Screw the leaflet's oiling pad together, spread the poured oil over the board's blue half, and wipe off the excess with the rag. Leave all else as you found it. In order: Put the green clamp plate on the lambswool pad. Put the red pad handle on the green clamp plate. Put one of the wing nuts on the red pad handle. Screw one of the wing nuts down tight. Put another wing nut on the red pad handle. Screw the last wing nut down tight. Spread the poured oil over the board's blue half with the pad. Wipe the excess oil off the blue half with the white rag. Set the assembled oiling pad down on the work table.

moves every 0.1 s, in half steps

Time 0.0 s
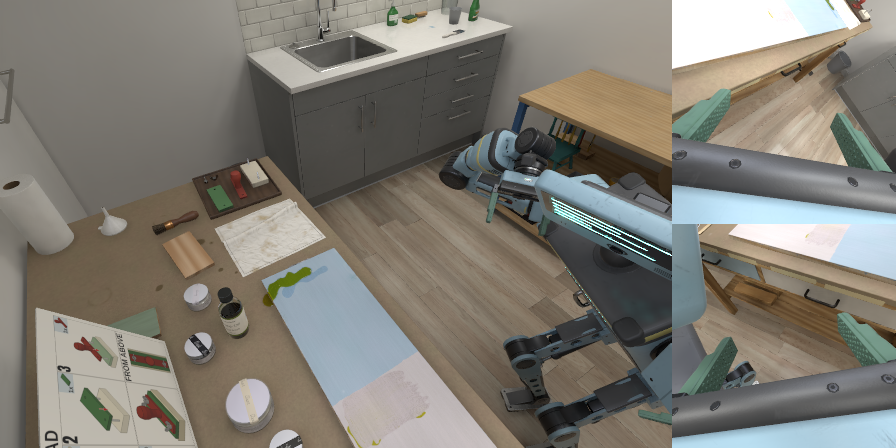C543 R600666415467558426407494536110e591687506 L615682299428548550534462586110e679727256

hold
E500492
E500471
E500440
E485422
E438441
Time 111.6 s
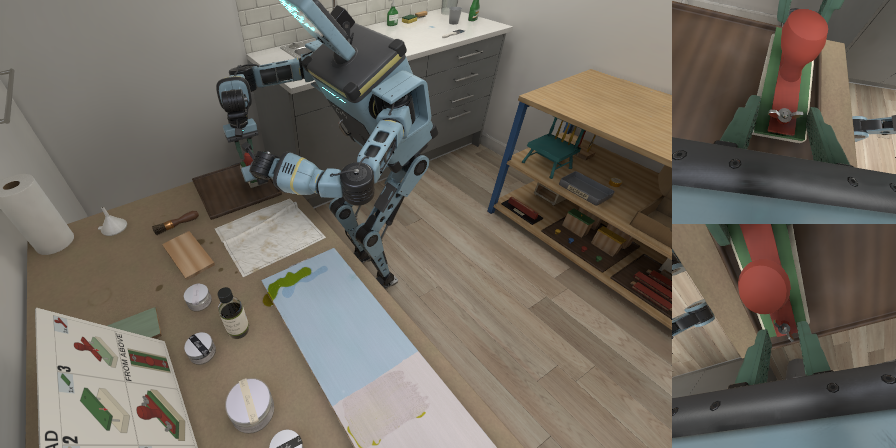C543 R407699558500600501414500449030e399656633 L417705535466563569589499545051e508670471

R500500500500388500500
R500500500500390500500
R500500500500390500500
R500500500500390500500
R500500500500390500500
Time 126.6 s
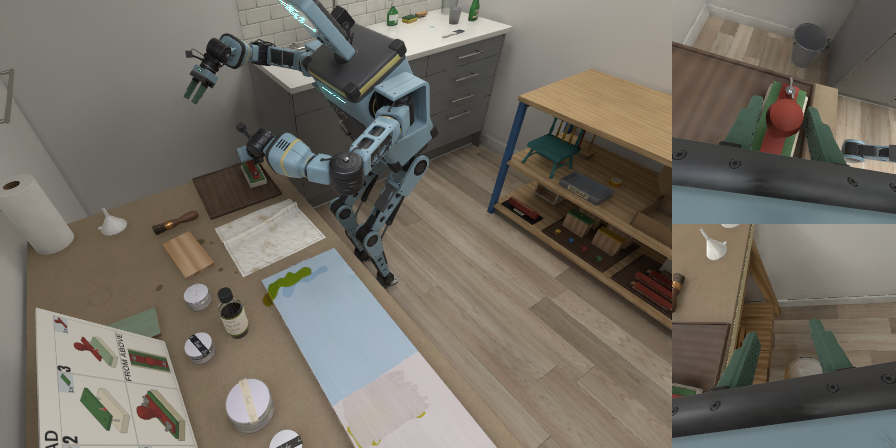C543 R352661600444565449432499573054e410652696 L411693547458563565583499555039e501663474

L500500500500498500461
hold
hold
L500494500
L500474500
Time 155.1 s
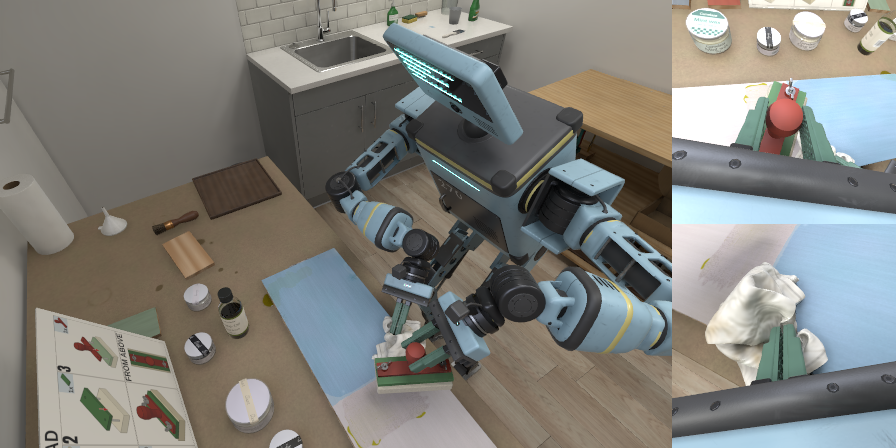C543 R527707369468564430409500542002e500678470 L526666333425565486480498598034e641646333

R472508462498500499500
R434508517501506498500
R421508562503510499500
R429508588505510498500e446502576
R436508600506510496500e447498583
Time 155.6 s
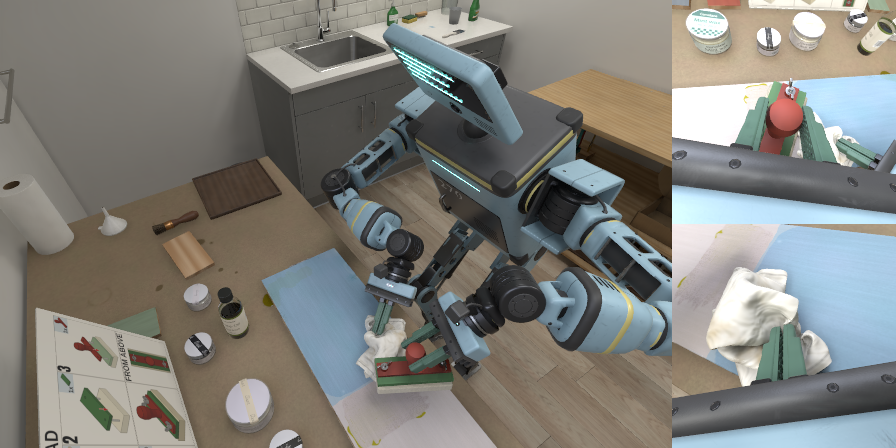C543 R516707372466563431411500545002e494678478 L526666332425565486480498598034e641646333

R437508603508512497500e451498587
R438508601508512497500e457500588
R438508601506512496500e463498591
R438508601506512496500e467492595
R437508603508510497500
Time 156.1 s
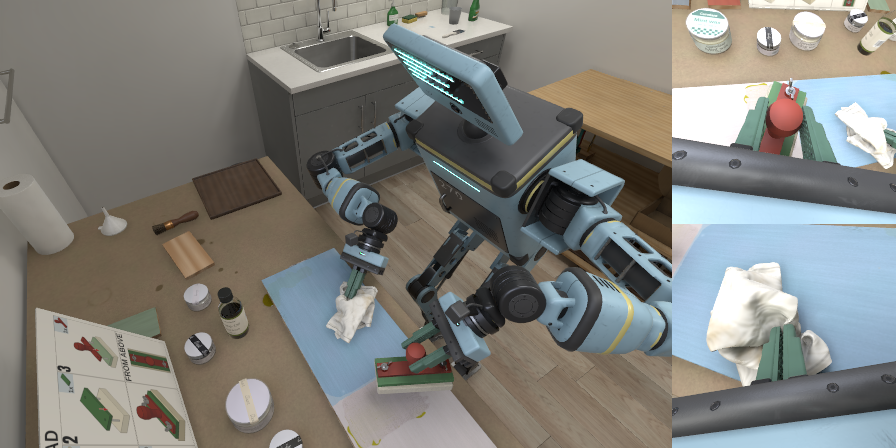C543 R500707398461566436415501553002e483677503 L526666332425565486480498598034e641646333

R438508601508510497500
R440508602506512496500
R440508602506512496500e493484606
R436508596505510498500e499476599
R426508566505510498500
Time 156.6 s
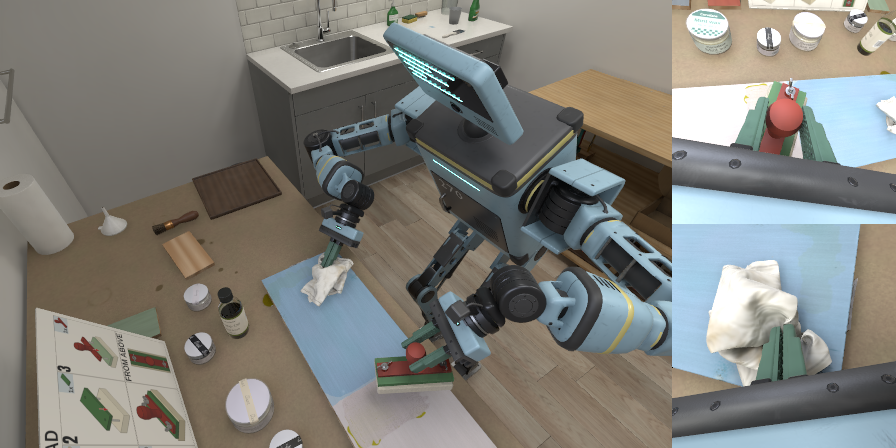C543 R482707427456570443421501562002e480674530 L526666332425565486480498598034e641646333

R425508526503508499500
R461508470499502502500
R508506424499496502500
R541506402499492502500e498514403
R553508399497490501500e504512400
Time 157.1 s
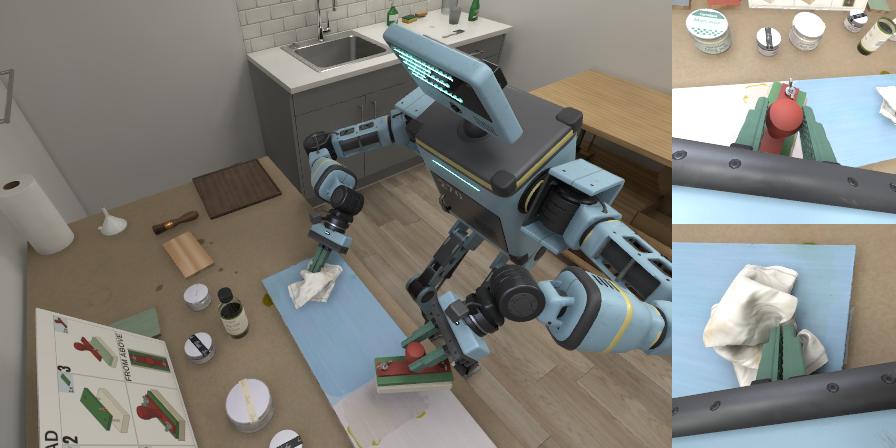C543 R476707420455569443422500562002e480674522 L525666333425565486480498598034e641646333

R559508402497490501500e512514401
R560508403497490501500e518514402
R559508400497490501500e523510402
R559506400497490501500e528508405
R559506400497490501500e536506406
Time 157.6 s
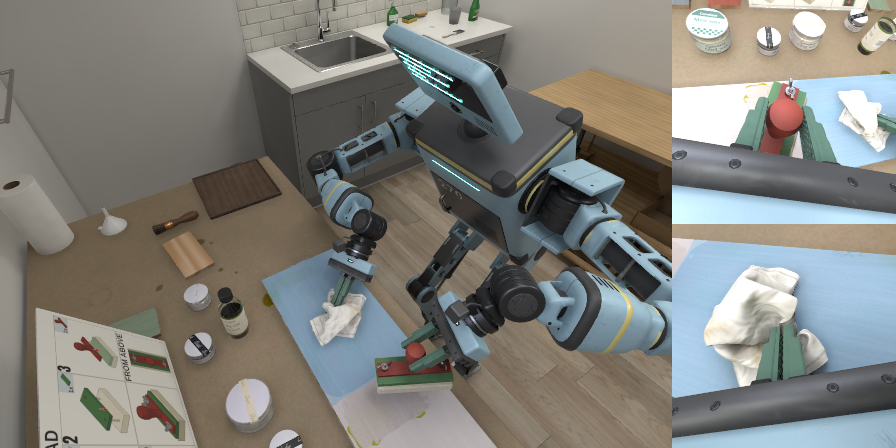C543 R493707390459565436416500554002e485677496 L526666333425565486480498598034e641646333

R559508402497490501500e542504409
R559508402497490501500e545502411
R559508402497490501500e551500413
R561508401498490499500
R551508403498490499500
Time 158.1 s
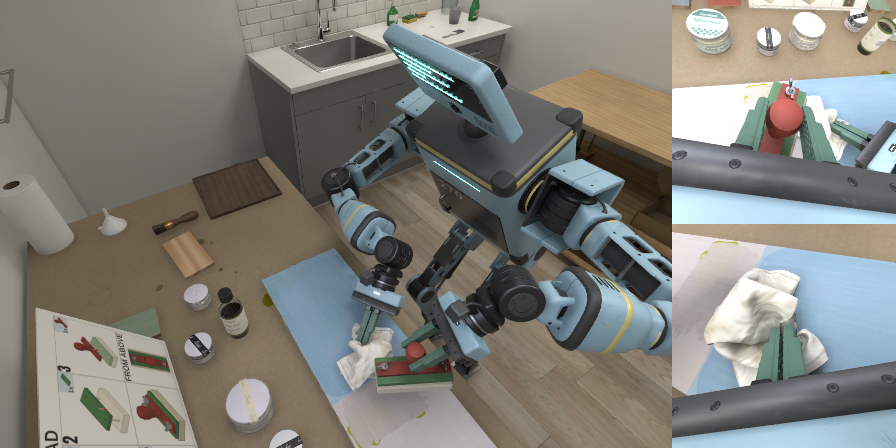C543 R507707367463562431412500547002e497677472 L526666333425565486480498598034e641646333

R504508422497496501500
R455508451
R432508512500506500500
R431508569503510499500
R433508597505510498500e438502581
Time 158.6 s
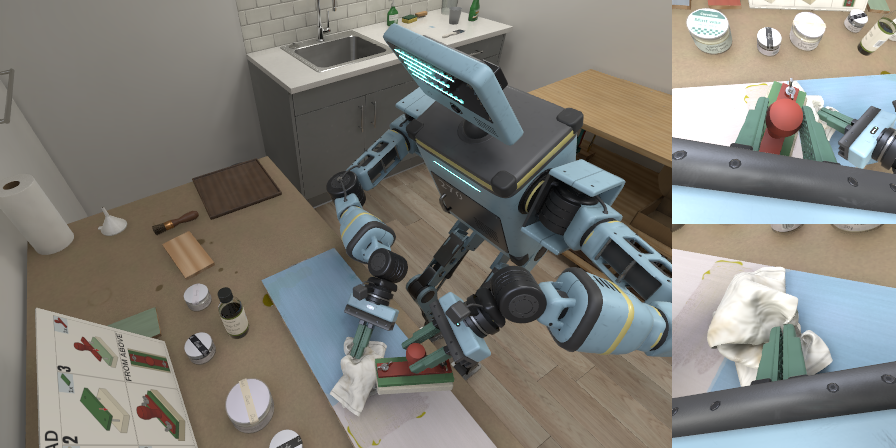C543 R503707357463560430412500547002e498676471 L526666332425565486480498598034e641646333

R435508602506510496500e441498585
R438508601506510496500e449500587
R438508601506510496500e455502589
R438508601506510496500e461498590
R438508601506510496500e467496591
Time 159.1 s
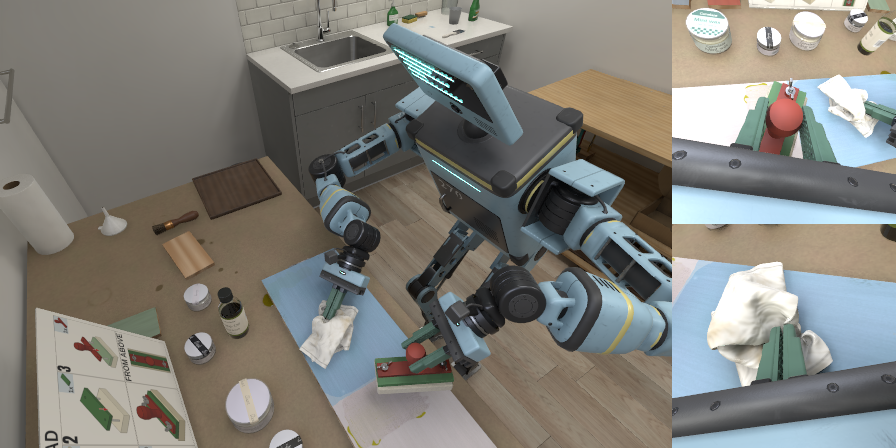C543 R486707383458563435416500554002e485676495 L526666332425565486480498598034e641646333

R438508601506510496500e473494593
R437508603506510496500e479494594
R437508603506512496500e484492597
R438508601506510496500e491488593
R436508596505510498500e495486589
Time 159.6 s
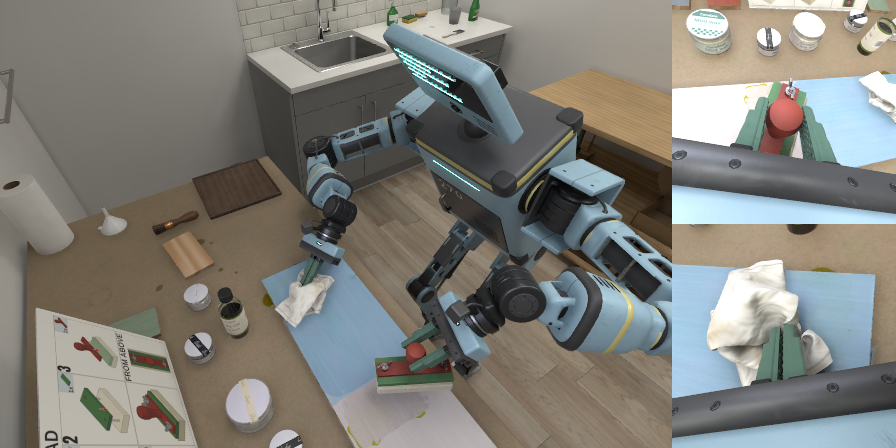C543 R469707412454566441421500562002e479674520 L526666332425565486480498598034e641646333

R434508581505510498500e499486575
R440508522503506499500e499494520
R452508466499502502500e498500468
R473506460
hold
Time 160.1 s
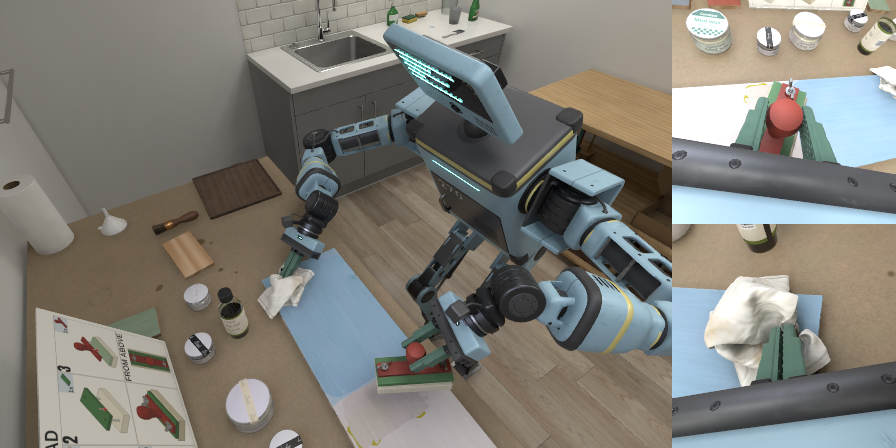C543 R456707416451566443424499565002e479672525 L526666332425565486480498598034e641646333

R496508498
hold
R498508499
hold
hold
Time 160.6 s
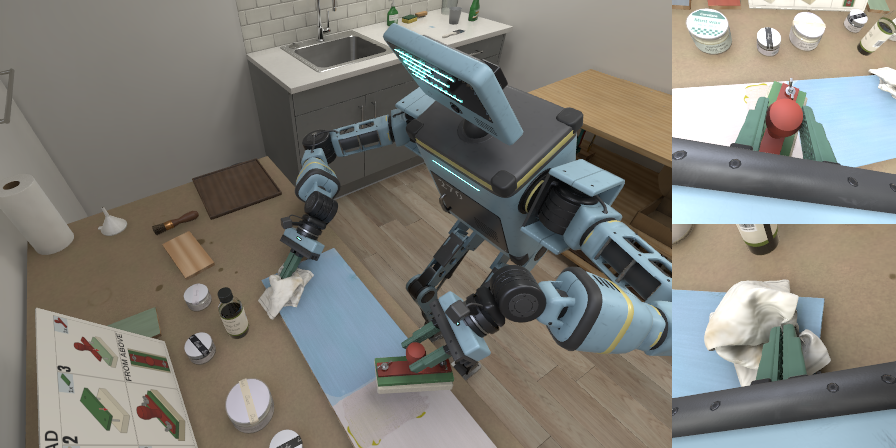C543 R456707416451566443424499565002e479672524 L526666332425565486480498598034e641646333

R522508459500496500500
R546508418498492499500
R559508400498492499500
R559508400497492501500e517508406
R559506400497492501500e520504408
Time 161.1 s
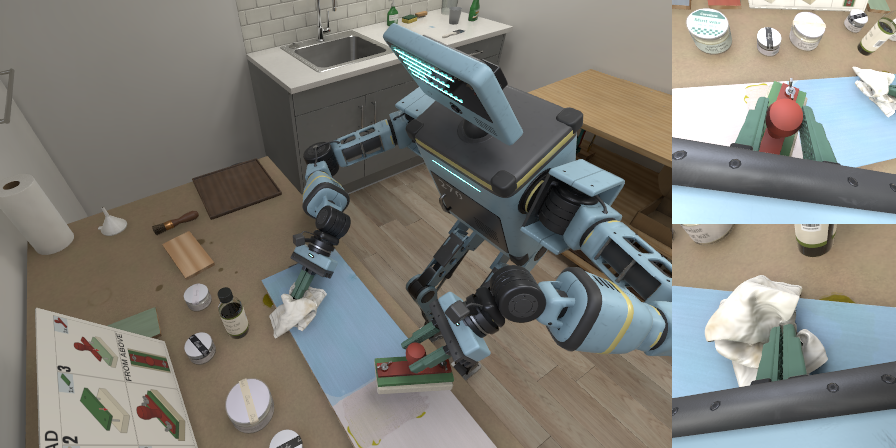C543 R467707396453564439420500560002e481675507 L526666332425565486480498598034e641646333

R559508400498490499500e527504407
R559508402498490499500e533506409
R561508401497490501500e539504410
R561506401499492502500e545502411
R559506400499492502500e552498412
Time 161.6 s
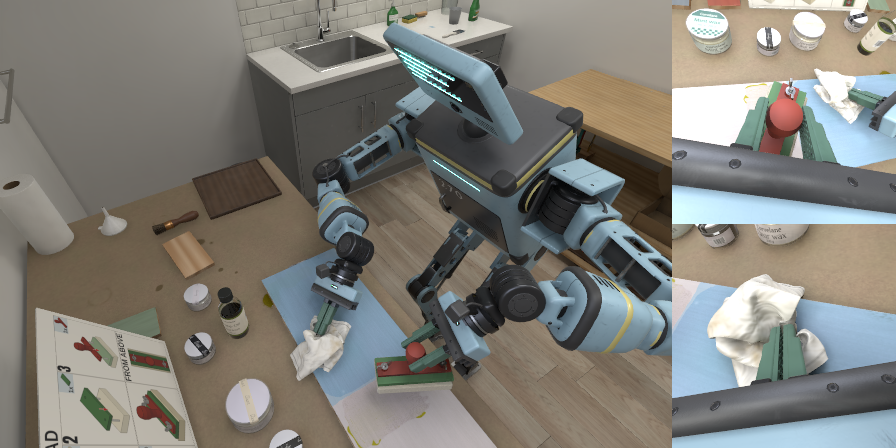C543 R483707370457561433416500554002e490675482 L526666333425565486480498598034e641646333

R559508402497490501500e557496414
R556508403497490501500
R538508403498492499500
R513508413
R472508462500500500500
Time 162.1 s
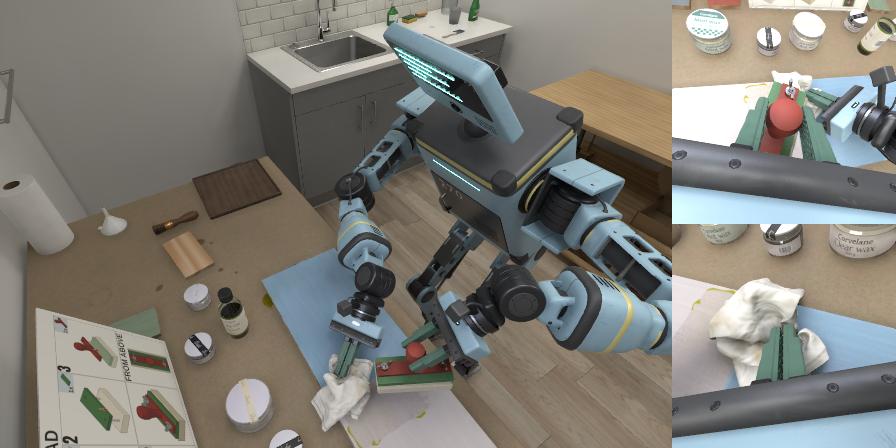C543 R494707346461559429412500548002e508672460 L526666333425565486480498598034e641646333

R437508521501506498500
R420508568504508497500
R427508591504510497500
R434508599504510497500
R438508601505510498500e438504588
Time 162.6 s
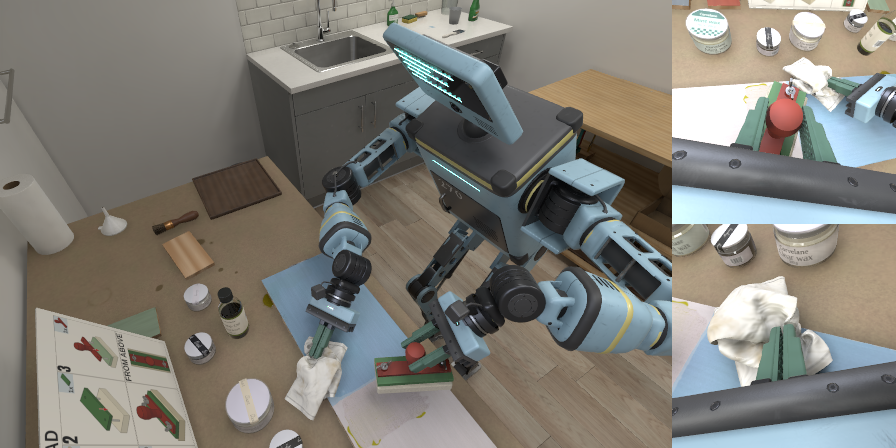C543 R479707357458559431415500552002e495674475 L526666333425565486480498598034e641646333

R438508601505510498500e445498587
R437508603506510496500
R437508603506510496500
R438508601505510498500
R438508601504508497500
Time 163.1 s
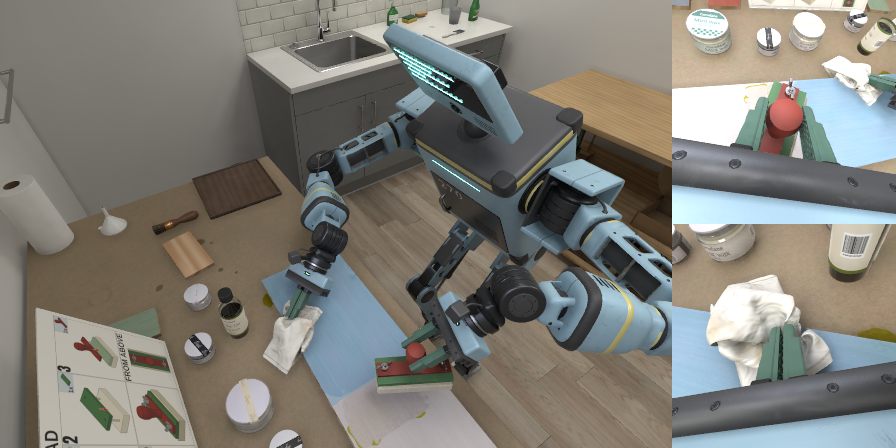C543 R462707386453562437420500560002e483675498 L526666332425565486480498598034e641646333

R438508601504508495500e477490589
R439508604506510496500e482486587
R444508602505510498500e488490585
R475508597504508495500e493494583
R514508591507504495500e498494577
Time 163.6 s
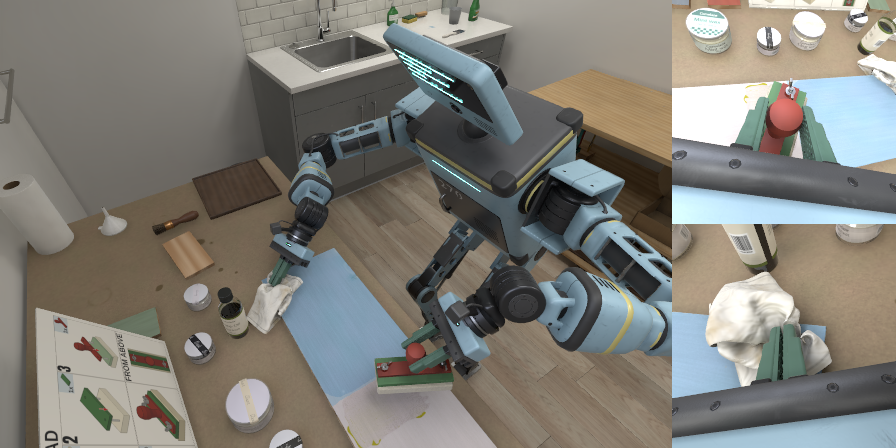C543 R449707412450564442424500565002e479672522 L526666332425565486480498598034e641646333

R554508577507502495500e504496566
R581508566508500493500e505500554
R592508558508498493500e506502543
R588508553508498493500e506500534
R567508541507498495500
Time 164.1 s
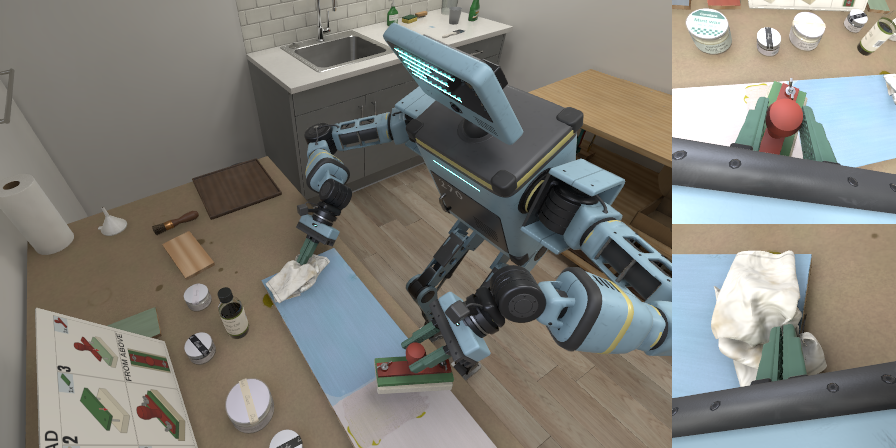C543 R469707430453569445424500565002e480672536 L526666332425565486480498598034e641646333

R544508528
R523508516
R508508506504500497500
hold
hold
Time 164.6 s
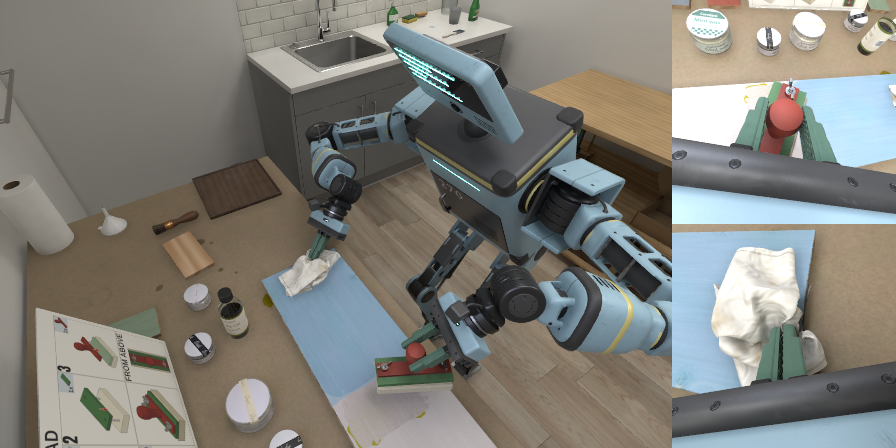C543 R475707433454570445424500564002e481672538 L526666332425565486480498598034e641646333

hold
hold
hold
R502484501 L477504507500502500500
R502458501 L452510512500504500500
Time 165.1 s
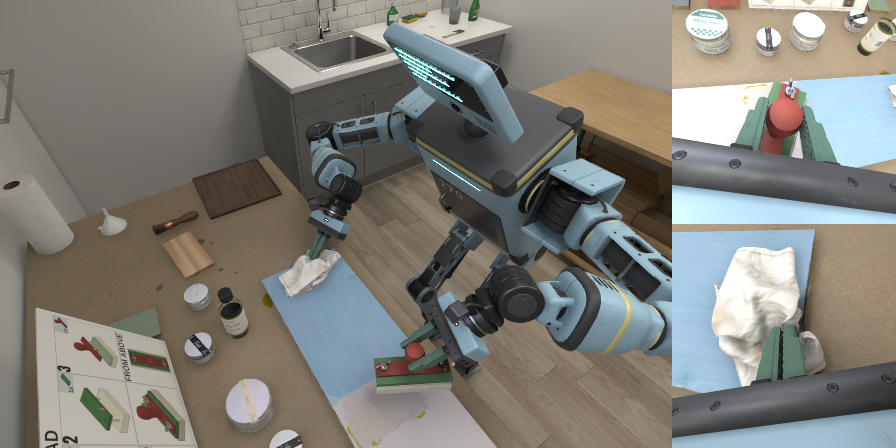C543 R475706433454571446424500564002e480672538 L524666333425565486480498598034e639646333

R500428500 L426518520500506500500
R499410502e488452497 L411520524499506502500
R492402507e490442502 L405522527499508502500e408496498
R482404518500502500500 L405520527500508500500e406498506
R463420535500506500500 L403520526500508500500e408502511
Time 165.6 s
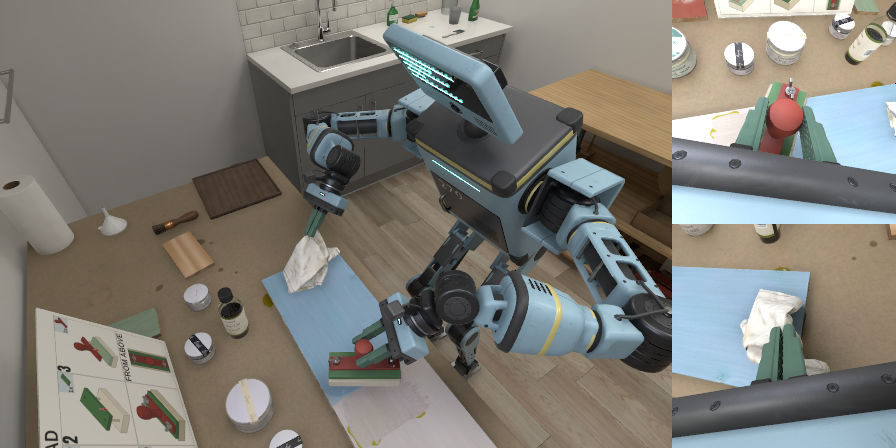C543 R474686434454571446424500565002e478659538 L503671338425565491486498599034e617645332

R443442553500508500500 L402522528499508502500e407504517
R432464563497508501500 L400520527499506502500e404504525
R427484569497510501500 L400524527499506502500e406510530
R423494572499510502500 L403522526499508502500e412512535
R424492570499510502500 L401520526501508503500e410512543
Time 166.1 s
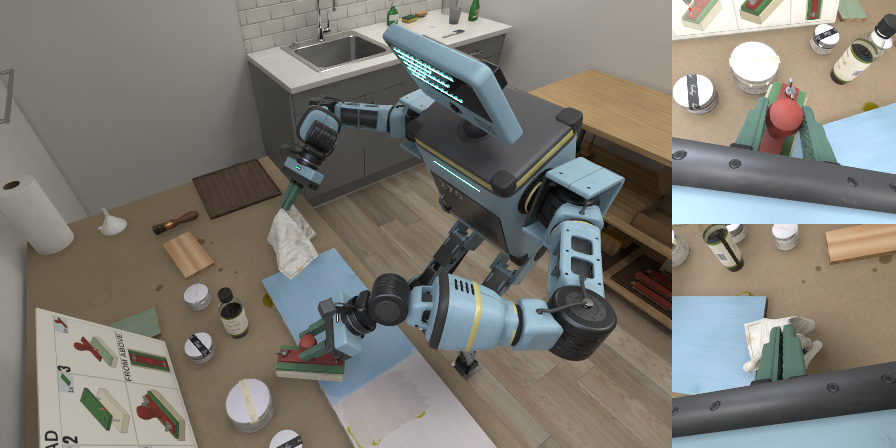C543 R455674452449570450430500571002e483655554 L473679346424565497494497600034e591648339

R427494569499510502500 L401518526501506503500
R427502569499510502500 L404524525500506500500
R430518566499510502500 L414528523499506502500
R439538557499510502500 L429534519499506502500
R459560540 L457540510
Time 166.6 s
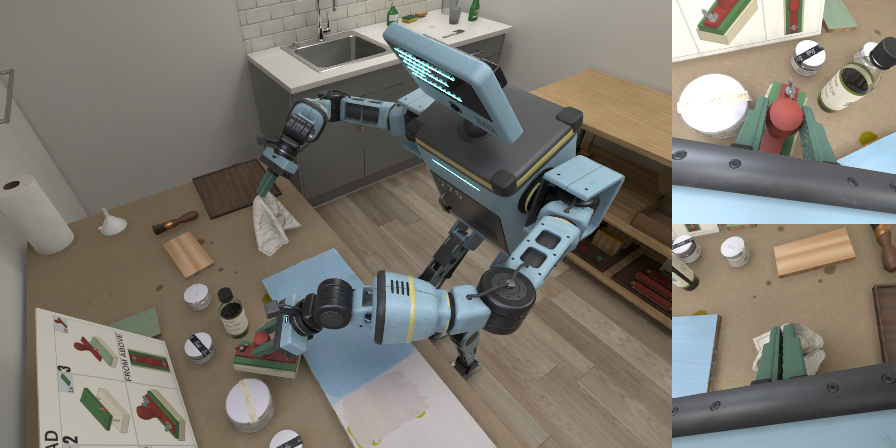C543 R435678470444569454436500577002e490656567 L449686352423564502500496600034e568653355

R475576524500504500500 L483542503
R489582510 L499538497
R496584503 L501530498
R500584500e505520504 L500518500
R500578500e502516501
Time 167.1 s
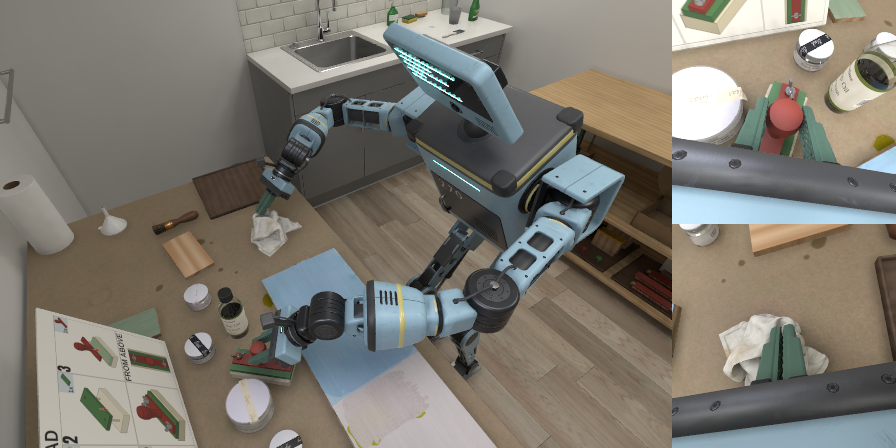C543 R432700473444569455438500578002e492662569 L447696353423564502500497600034e566658358

R500560500
R502540501
R502520501
R500508500
hold
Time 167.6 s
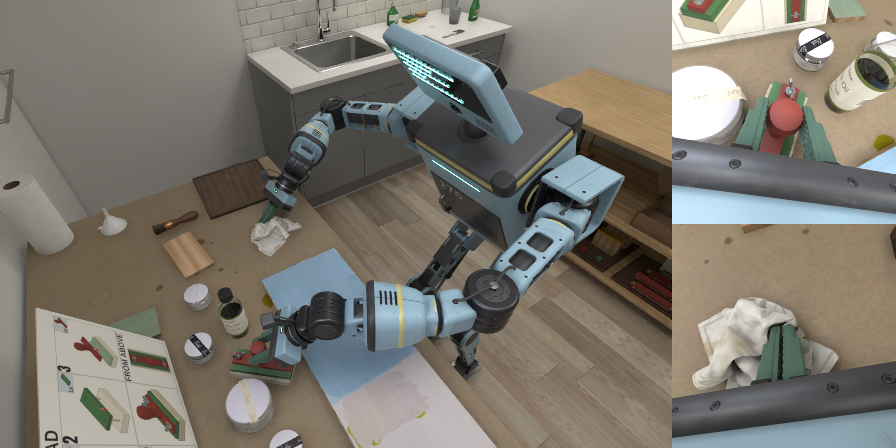C543 R432710473444569455437500578002e492664569 L447696353423564502500497600034e566658358

hold
hold
hold
R500500500500500500540 L500500500500500500526
R500500500500500500540
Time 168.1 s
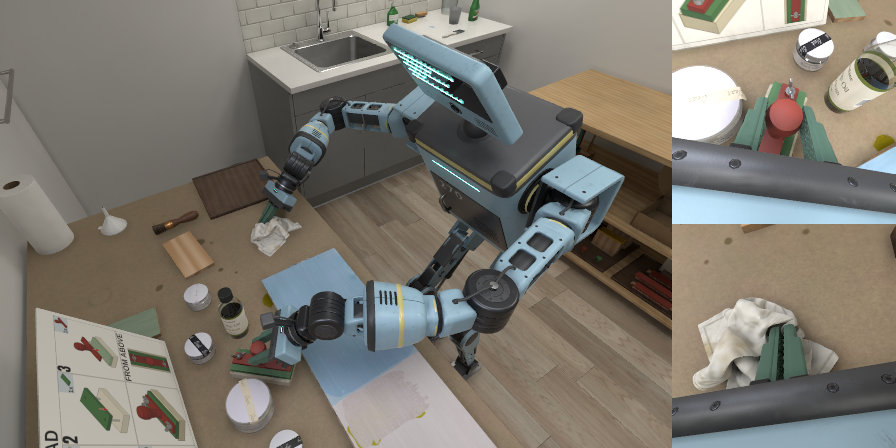C543 R432710473444569455437500578010e492664569 L447696353423564502500497600042e566658358

R500500500500500500540
hold
hold
hold
hold
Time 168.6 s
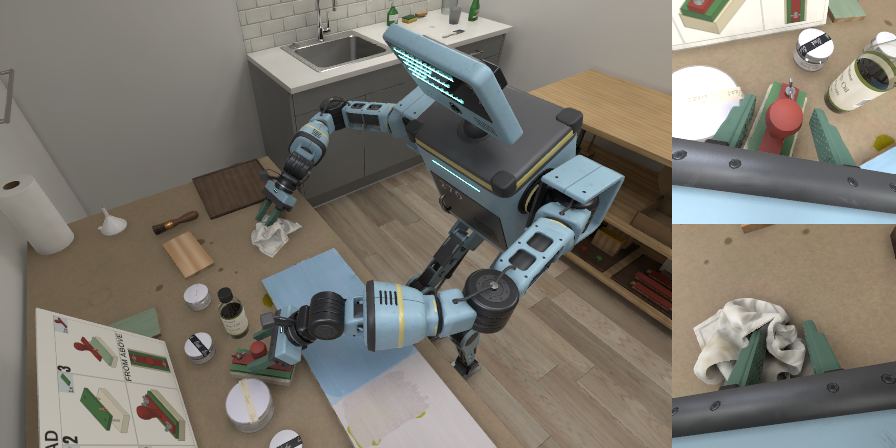C543 R432710473444569455437500578042e492664569 L447696353423564502500497600060e566658358

hold
R502496501 L502498501
R504476502 L515484501
R506452505 L530468499
R512428508 L548450497
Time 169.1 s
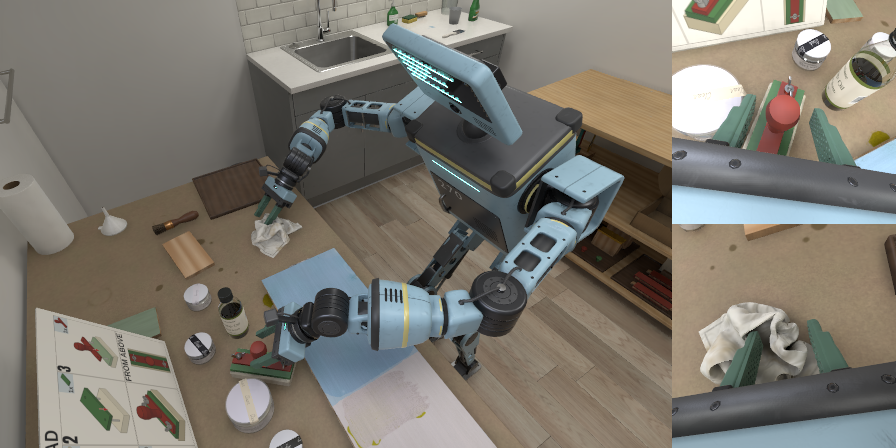C543 R432706473444569455438500578050e492663570 L449693353423564502500497600060e569656354

R514412511 L562442501500496500500
R519404516 L569442509500488500500
R526406519 L575450519501482498500e559458460
R529412523e513468520 L580456523500476500500e559460466
R527420522 L581462526500472500500e550464475
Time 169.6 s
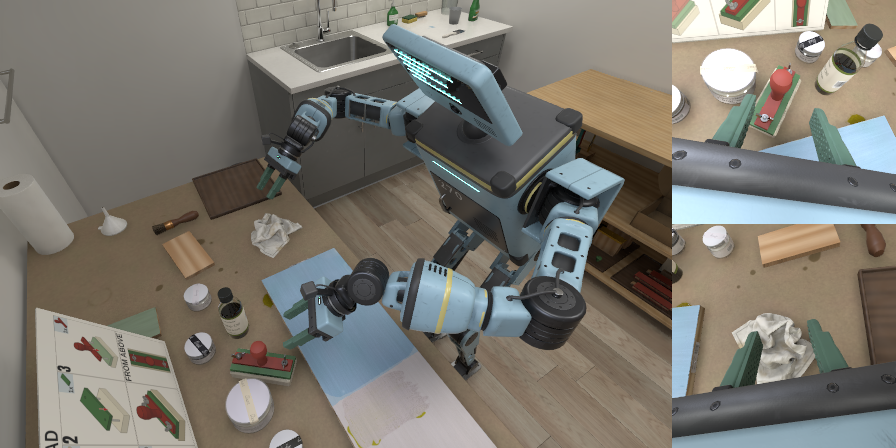C543 R439680478443569455438500578050e495655575 L469678356423564492487497599060e585646342

R521438517 L576464526502472501500
R514464511 L569470522502474501500
R506484505 L549478517500480500500
L532484511501486498500
L517492506501492498500
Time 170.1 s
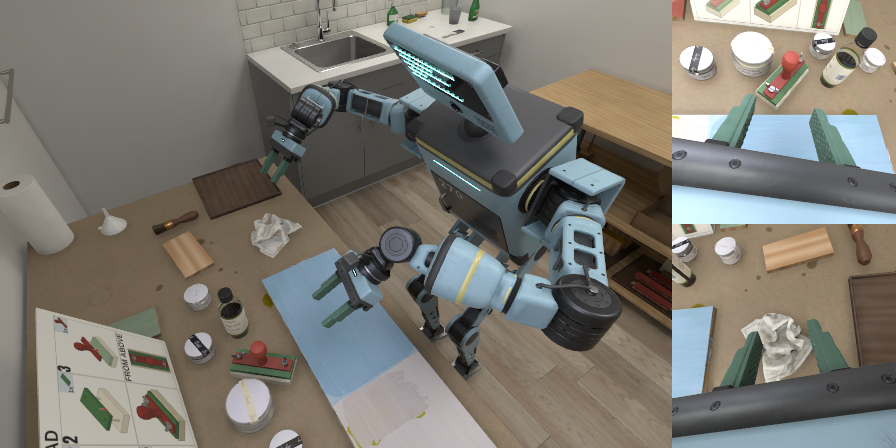C543 R442670481443569455438500578050e497652576 L485670362426563476467497594060e593641339

hold
hold
hold
hold
hold
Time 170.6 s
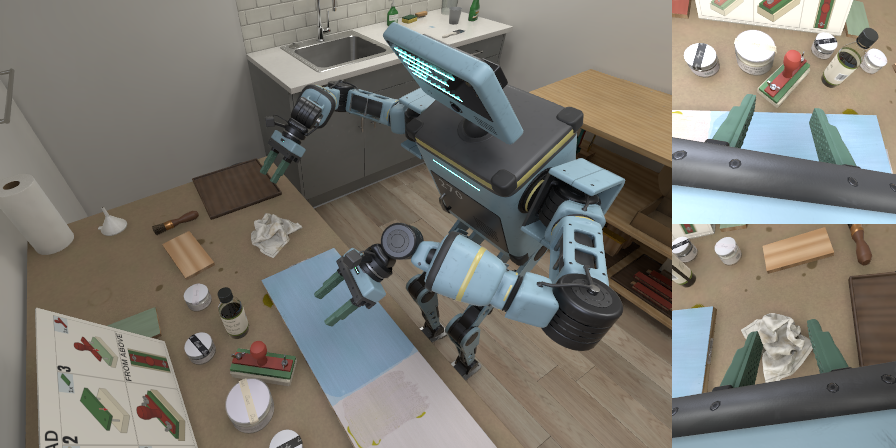C543 R442670481443569455438500578050e497652576 L486670362427564476466497594060e593640339

hold
hold
hold
hold
hold
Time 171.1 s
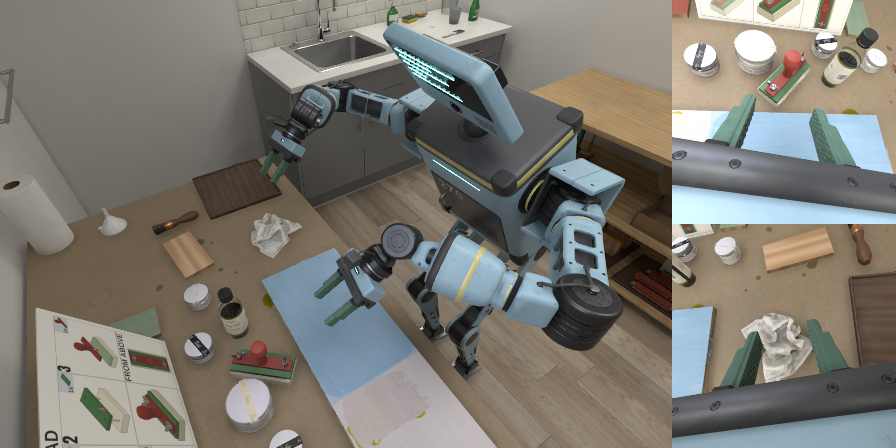C543 R442670481443569455438500578050e497652576 L485670362427564476466497594060e593641339

hold
hold
hold
hold
hold
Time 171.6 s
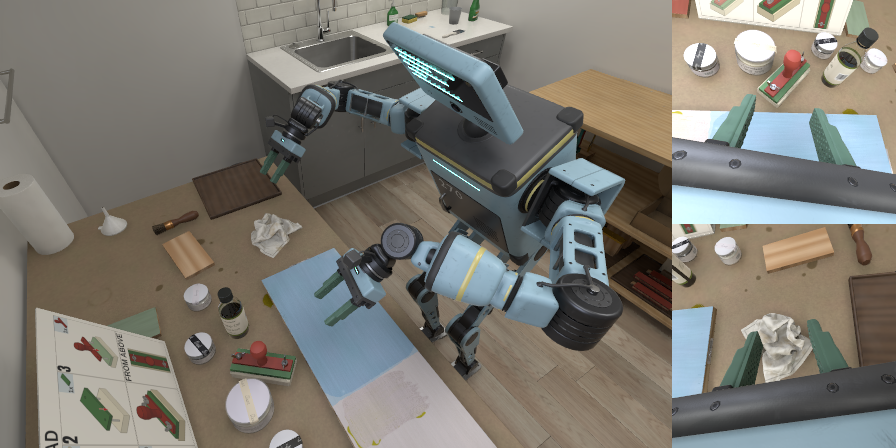C543 R442670481443569455438500578050e497652576 L485670362427564476466497594060e593641339

done
